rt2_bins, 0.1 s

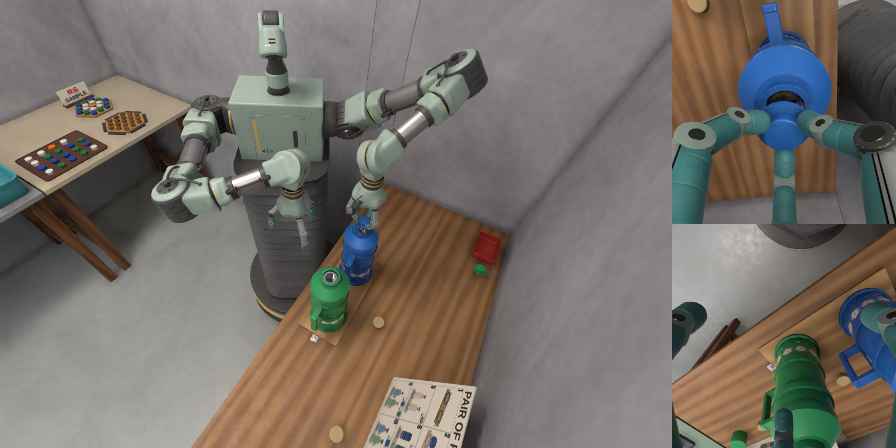R 347 63 296, 0 0 -100, 11 99 0, 127, tips 0 -72 147, 62 35 147, -62 36 147. L 331 271 318, 0 0 -100, -14 -99 0, 26, tips 0 20 146, 18 -10 146, -19 -10 146. Base. Camera 923 148 1025, -63 4 -78, 1 100 4

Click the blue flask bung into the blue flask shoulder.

0 128 128 128 128 128 128 27 128 128 128 128 128 128 128 128 128 128 128 126 128 128 128 236 128 128 128 128 128 128 128 128 128 128 128 128
